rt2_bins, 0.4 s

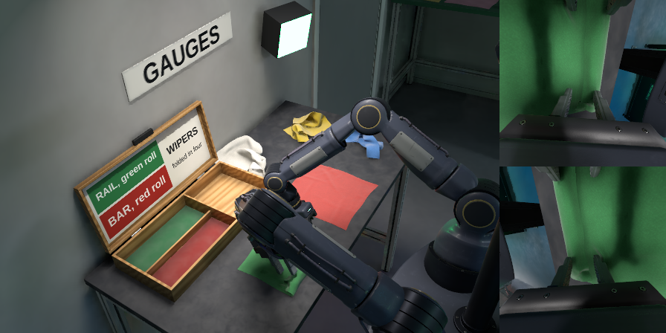R 455 -57 27, -47 -4 -88, 88 8 -47, 39. L 445 75 28, -47 -3 -88, -88 -8 47, 39. Base. Camera -66 760 1068, 53 -59 -62, -78 -63 -7

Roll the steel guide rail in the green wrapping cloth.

0 133 128 131 132 89 127 165 133 128 131 132 89 128 165 128 128 128
